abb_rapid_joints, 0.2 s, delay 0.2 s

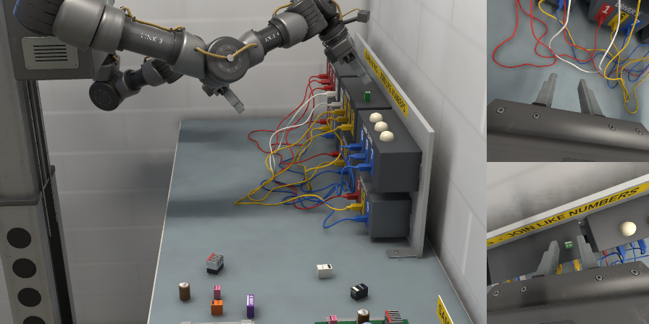R joints 62 -8 -32 56 -33 -83 70, 762 -19 312, 59 -7 -81, -12 -99 0, 32. L joints -4 13 -20 131 12 -86 16, 455 217 162, 62 -6 -78, 3 -99 10, 37. Torso joints 929. Base. Camera 426 -1634 813, 2 91 -41, 100 -3 -2
T_ROB_R: MoveAbsJ [62.4,-8.5,-31.7,55.7,-33.1,-83.4,70.2], vmax, fine, tool0;
T_ROB_R: g_MoveTo 31.8;
T_ROB_L: MoveAbsJ [-4.1,13.3,-19.6,131.4,12.1,-85.9,16.3], vmax, fine, tool0;
T_ROB_L: g_MoveTo 36.8;
Set_torso [929.2];
Set_base [0.0,0.0,0.0];

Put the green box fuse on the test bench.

T_ROB_R: MoveAbsJ [62.2,-8.4,-32.6,54.9,-32.6,-82.0,70.0], vmax, fine, tool0;
T_ROB_L: MoveAbsJ [-4.1,13.3,-19.7,131.4,12.0,-85.9,16.4], vmax, fine, tool0;
